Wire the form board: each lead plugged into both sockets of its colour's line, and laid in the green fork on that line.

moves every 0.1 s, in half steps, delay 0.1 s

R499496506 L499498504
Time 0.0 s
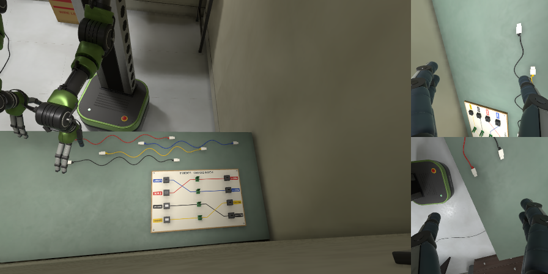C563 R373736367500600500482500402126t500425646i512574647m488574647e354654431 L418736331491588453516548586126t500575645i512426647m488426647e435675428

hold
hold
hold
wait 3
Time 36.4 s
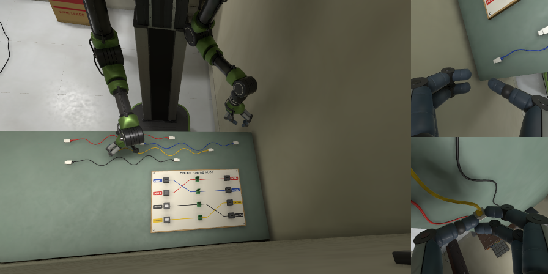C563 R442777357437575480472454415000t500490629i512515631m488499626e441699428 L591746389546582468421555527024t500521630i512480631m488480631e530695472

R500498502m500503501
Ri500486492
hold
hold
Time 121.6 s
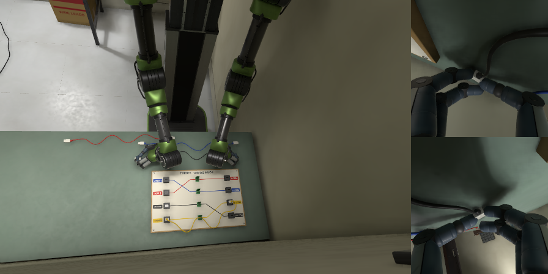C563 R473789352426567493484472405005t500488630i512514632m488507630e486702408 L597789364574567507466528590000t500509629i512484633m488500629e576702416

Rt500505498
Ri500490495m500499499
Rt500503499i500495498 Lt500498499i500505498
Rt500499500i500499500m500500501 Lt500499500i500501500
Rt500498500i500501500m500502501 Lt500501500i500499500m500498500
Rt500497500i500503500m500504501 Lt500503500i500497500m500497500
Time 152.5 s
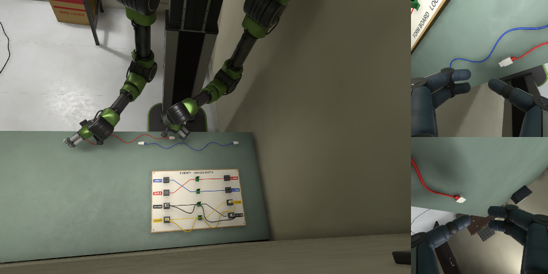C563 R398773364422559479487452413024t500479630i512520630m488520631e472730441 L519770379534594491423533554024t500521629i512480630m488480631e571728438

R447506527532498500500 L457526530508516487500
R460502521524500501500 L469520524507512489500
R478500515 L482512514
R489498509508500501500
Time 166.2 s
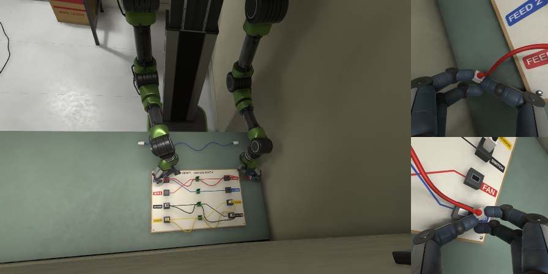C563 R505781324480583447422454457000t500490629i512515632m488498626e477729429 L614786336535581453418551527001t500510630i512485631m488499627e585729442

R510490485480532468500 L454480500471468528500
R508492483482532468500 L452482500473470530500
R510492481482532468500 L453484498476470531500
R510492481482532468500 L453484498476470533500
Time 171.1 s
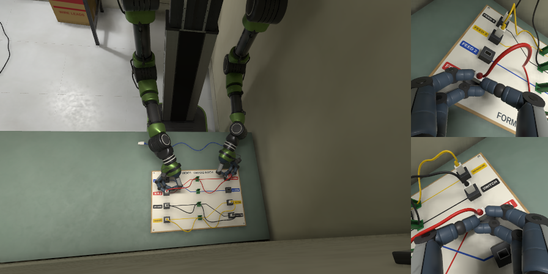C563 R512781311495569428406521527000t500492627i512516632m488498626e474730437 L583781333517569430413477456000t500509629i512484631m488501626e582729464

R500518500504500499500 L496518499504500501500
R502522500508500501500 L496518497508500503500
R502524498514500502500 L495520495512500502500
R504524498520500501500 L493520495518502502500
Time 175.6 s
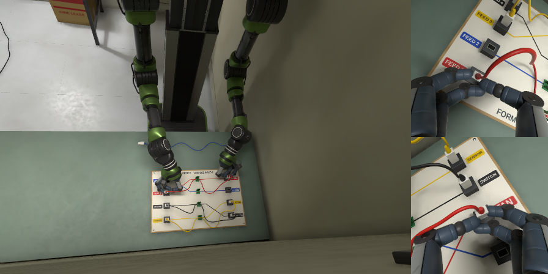C563 R512783311492582444406513532000t500493626i512517633m488497626e476729430 L583783333515583446414485452000t500508628i512483633m488502626e582730457

R500518502502494500500
R496514501502480500500
R496514501502488500500
R496514501502504500500 Lt500487492i500522486
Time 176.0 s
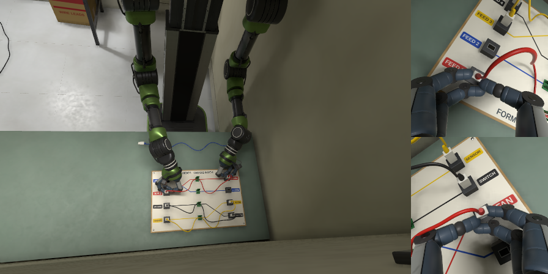C563 R512784311493582444406513530000t500493626i512517632m488497626e476729430 L583783333515583446413485452000t500507628i512483633m488502626e582730457

R496514502502508500500
R498512502502500500500
R498506502
R498500502
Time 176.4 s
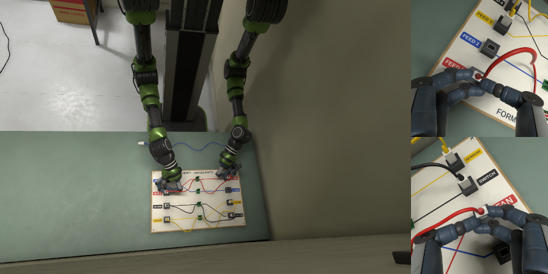C563 R512784311493582444406513532000t500493626i512516632m488497626e476729430 L583783333515583446413485452000t500507628i512483633m488502626e582730457

hold
R498500502
hold
hold
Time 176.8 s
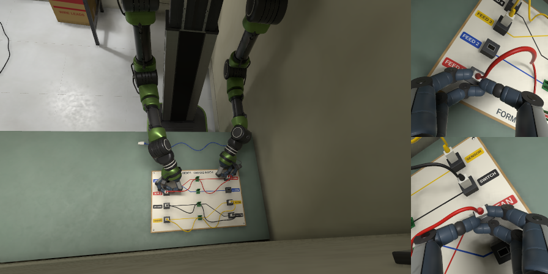C563 R512783311493583444406513531000t500492626i512516632m488497626e476729430 L583783333515583446413485452000t500507628i512483633m488502627e582730457

R498500502
R498498502500498500500
R496496501498490500500
R496496501498482500500
R496498501498482500500
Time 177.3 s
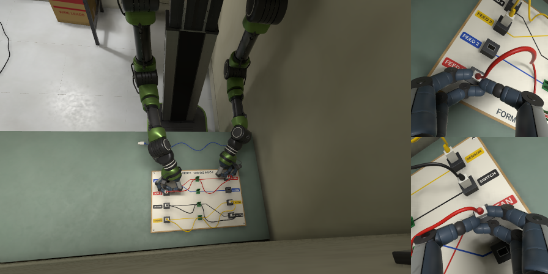C563 R512783311494583444405513529000t500492626i512516633m488497626e476729430 L583783333515583446413485452000t500507628i512483633m488502627e582730457

hold
hold
hold
hold
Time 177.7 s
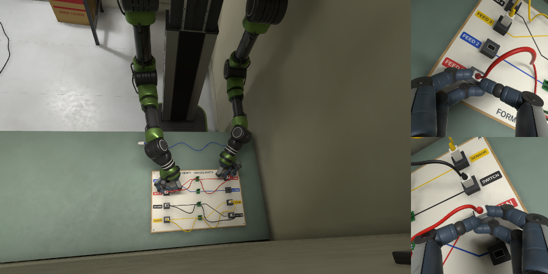C563 R512783311498582443403513522000t500493626i512516633m488497626e476729430 L583783333515583446413485452000t500507628i512483633m488502627e582730457

R498498502 Li500523485m500505496
R499500504
hold
R499502504
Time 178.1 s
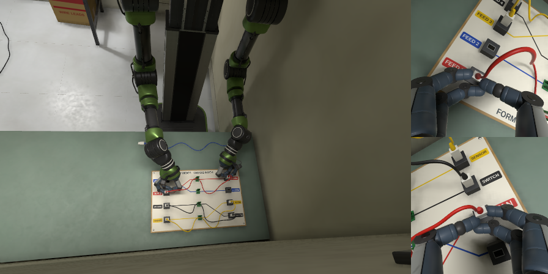C563 R512783311498582443403513522000t500492626i512516633m488497626e475729430 L583783333515583446413485452000t500507628i512483633m488502626e582730457

R498502502
hold
R496502501
R496504501502500500500
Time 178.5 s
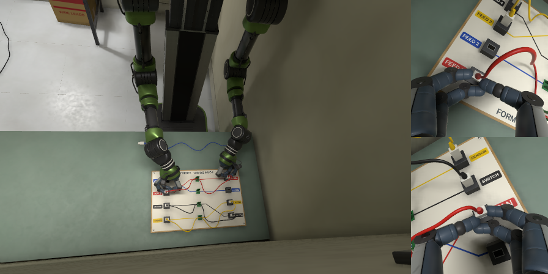C563 R512783311498582443403513522000t500492626i512516633m488497626e475729430 L583783333515583446413485452000t500507628i512483633m488502626e582730457

R496504501504500501500
R498504502508500503500
R498506502510498503500
R499506504510498503500
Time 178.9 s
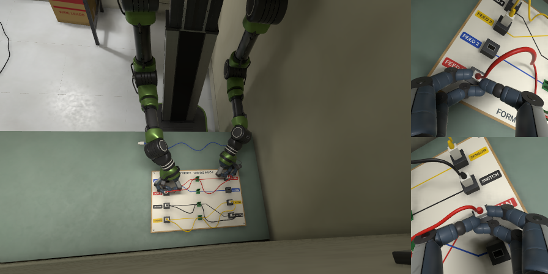C563 R512783311498584446403511522000t500492626i512516633m488497626e476729429 L583783333515583446413485452000t500507628i512483633m488502626e582730457

R497506504508500503500
hold
hold
hold
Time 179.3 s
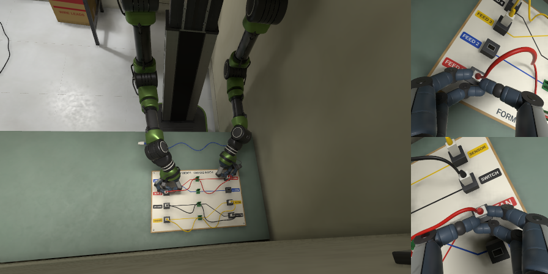C563 R512784312497586449403509522000t500492626i512516633m488497626e476729428 L583783333515583446413485452000t500507628i512483633m488502626e582730457

hold
R498504502506498501500 Lt500488493i500523484
R499504504513498504500
R501506504517498508500
R501506506519498510500
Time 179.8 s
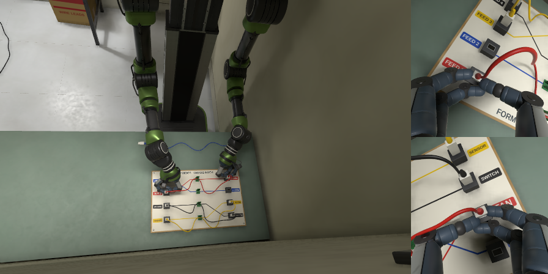C563 R512784312495588452403507522000t500492626i512516633m488497626e477729426 L583783333515583446413485452000t500507628i512483632m488502627e582730457

R499508506519498510500
R499508506519500510500
R499510508515500508500
R499510508513500506500
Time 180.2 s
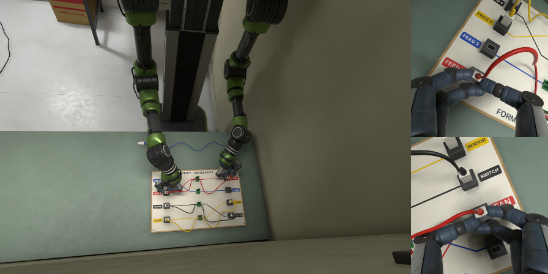C563 R512784312491591461402499521000t500492626i512516633m488497626e478728421 L583783333515583446413485452000t500507628i512483632m488502627e582730457

hold
hold
hold
hold
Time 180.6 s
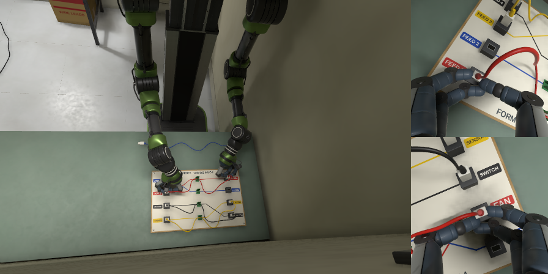C563 R512784312490592463402497521000t500492626i512516632m488497626e478727420 L583783333515583446413485452000t500507628i512483632m488502627e582730457

R499508504496500497500
R498508502489502495500
R497508504485502492500
R497510504483502492500
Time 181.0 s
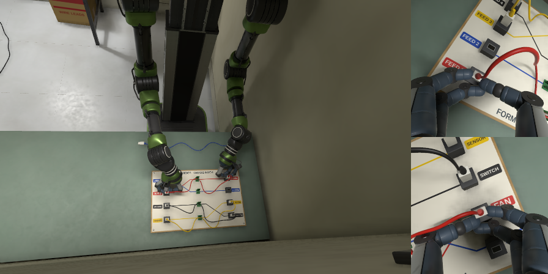C563 R512784312491591459402500522000t500492626i512516632m488497626e478728422 L583783333515583446413485452000t500508628i512483633m488502627e582730457

R497510504485500492500
R497510504487500494500
R497512504496500497500
R499512504502500500500
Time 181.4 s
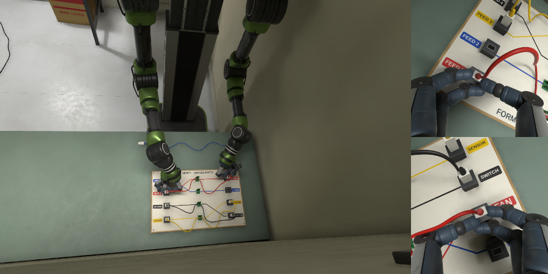C563 R512784312494588452403505522000t500492626i512516632m488497626e477729426 L583783333515583446413485452000t500508628i512483633m488502627e582730457

R499512504506500503500
R499510504509500505500
hold
R499508504
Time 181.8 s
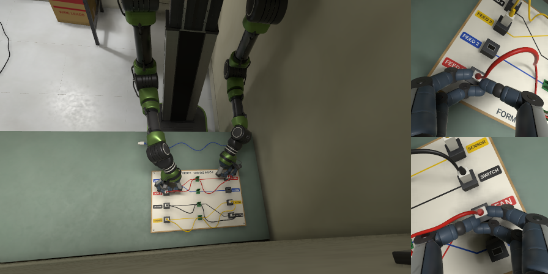C563 R512784312493589455402503522000t500492626i512516632m488497626e477728424 L583783333515583446413485452000t500508628i512483633m488502627e582730457

Lt500488493i500523482
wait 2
R499504504
R498502502500500500500
R498500502
hold
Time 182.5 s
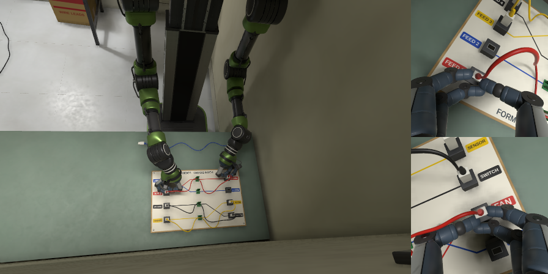C563 R512784312492589455402502522000t500492626i512516632m488497626e477728424 L583783333515583446413485452000t500508628i512483632m488502627e582730457

hold
hold
R496502502t500511494i500482492m500498499
R494500503t500508496i500485493m500501500
Rt500506497i500486494m500502501
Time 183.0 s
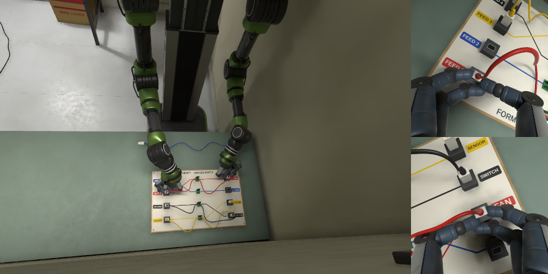C563 R512784312492589455402502522000t500492627i512516633m488497626e477728424 L583783333515583446413485452000t500508628i512483632m488502627e582730457

R494502501t500505498i500487494m500502501
R494502501t500504499i500488495m500502502
Rt500503499i500489495m500502502
Rm500503502
Rt500503499i500490495
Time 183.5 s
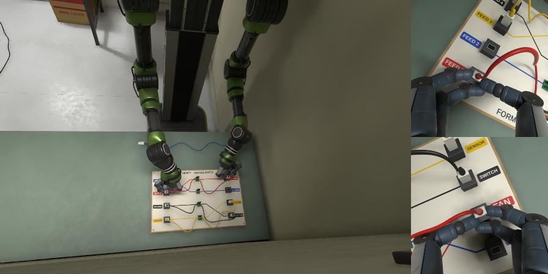C563 R512784312492589455402502522000t500491628i512515633m488500628e477728424 L583783333515583446413485452000t500508629i512483632m488502627e582730457

Ri500491496
hold
R496504501496500501500
R498504502490500501500
R499506504484498504500
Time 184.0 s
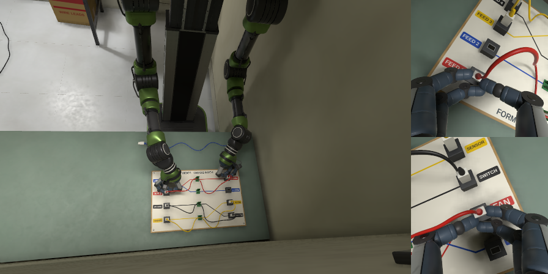C563 R511784312492589454402503522001t500490628i512515633m488502629e477728425 L583783333515583446413485452000t500508629i512483632m488502627e582730457

R499508504480498504500t500503500
R499508504482500504500m500501501
R499510504484500502500 Lt500489494
R499512504
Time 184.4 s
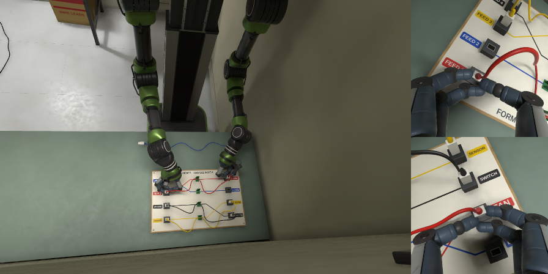C563 R512784312491584446402503521001t500490628i512515633m488502628e476729429 L583783333515583446413485452000t500508629i512483632m488502627e582730457

R499512504498500502500
R498512502504500501500
hold
hold
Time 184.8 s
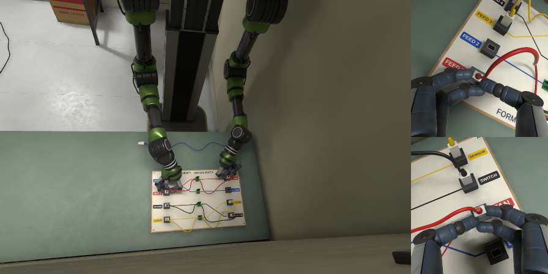C563 R512784312490582444402502521001t500491628i512516633m488502628e476729429 L583783333515583446413485452000t500508629i512483632m488502627e582730457

hold
hold
R499508504506500501500
R499506504514498500500
R499504504522498501500
